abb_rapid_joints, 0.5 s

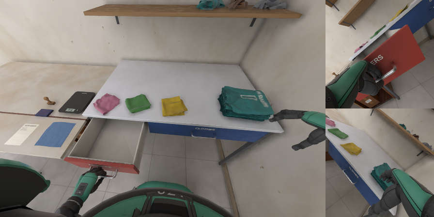R joints 94 125 -99 131 103 -38 -22, 336 -401 1003, 15 11 -98, 93 33 18, 88, tips 15 -5 125, 21 99 125, 4 98 125, -13 99 122, -28 99 105. L joints 29 78 -122 115 -70 -73 144, 169 324 715, 36 0 -93, -93 0 -36, 0, tips 16 -44 122, 22 -59 125, 5 -60 124, -13 -62 122, -28 -61 109. Torso joints 302. Base. Head 6 46. Camera 111 8 1353, 64 7 -76, 10 -99 -1
T_ROB_R: MoveAbsJ [93.9,124.7,-99.2,130.9,102.9,-38.3,-22.3], vmax, fine, tool0;
T_ROB_R: g_MoveTo 88.3;
T_ROB_R: Set_thumb [14.7,-4.8,124.8];
T_ROB_R: Set_index [20.8,98.5,125.4];
T_ROB_R: Set_middle [4.1,98.4,125.3];
T_ROB_R: Set_ring [-12.6,98.8,121.5];
T_ROB_R: Set_little [-27.5,98.6,105.3];
T_ROB_L: MoveAbsJ [28.9,78.2,-122.3,115.0,-70.2,-73.3,143.5], vmax, fine, tool0;
T_ROB_L: g_MoveTo 0.2;
T_ROB_L: Set_thumb [16.1,-44.1,121.8];
T_ROB_L: Set_index [22.2,-58.8,125.1];
T_ROB_L: Set_middle [4.5,-59.7,124.3];
T_ROB_L: Set_ring [-12.8,-61.7,122.2];
T_ROB_L: Set_little [-27.5,-60.7,109.1];
Set_torso [301.8];
Set_base [0.0,0.0,0.0];
Set_head [5.8,45.8];

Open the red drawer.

T_ROB_R: MoveAbsJ [93.9,124.9,-99.2,131.0,103.1,-38.4,-22.5], vmax, fine, tool0;
T_ROB_R: g_MoveTo 88.0;
T_ROB_R: Set_thumb [14.8,-4.7,124.8];
T_ROB_R: Set_index [20.8,98.7,125.4];
T_ROB_R: Set_middle [4.1,98.6,125.3];
T_ROB_R: Set_ring [-12.6,99.2,121.5];
T_ROB_R: Set_little [-27.5,98.8,105.3];
T_ROB_L: MoveAbsJ [27.1,78.4,-123.4,115.1,-71.6,-74.6,144.6], vmax, fine, tool0;
T_ROB_L: g_MoveTo 0.0;
T_ROB_L: Set_thumb [18.0,-64.8,111.5];
T_ROB_L: Set_index [20.2,-41.1,117.3];
T_ROB_L: Set_middle [4.9,-51.9,120.2];
T_ROB_L: Set_ring [-11.6,-56.7,120.7];
T_ROB_L: Set_little [-27.7,-57.8,108.4];
